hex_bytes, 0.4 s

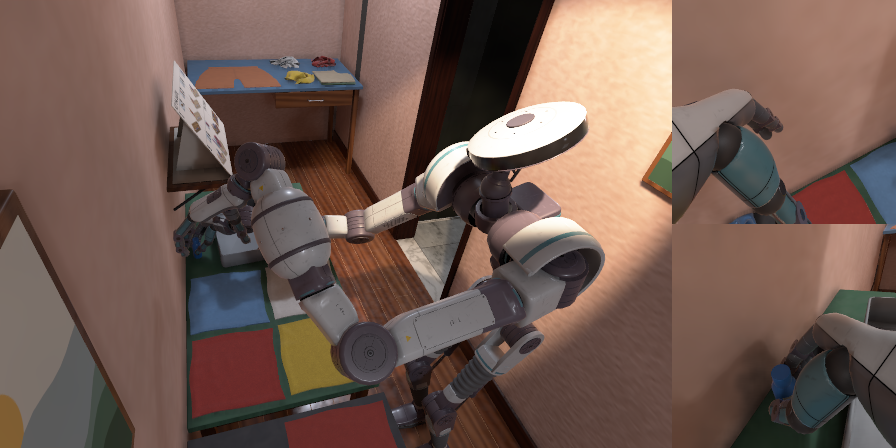R -457 1060 1154, -54 77 -34, -53 0 85, 24, tips 22 34 153, 30 77 155, 6 80 154. L -247 664 744, 0 100 1, 96 0 28, 119, tips 22 14 152, 30 -130 154, 6 -130 154. Base. Camera 1110, 4 62 78, 100 -7 0

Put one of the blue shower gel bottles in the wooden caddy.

83E80179280A825808EBA800800800800800800800800800800800800800800800000800800800800800800800800800800800800
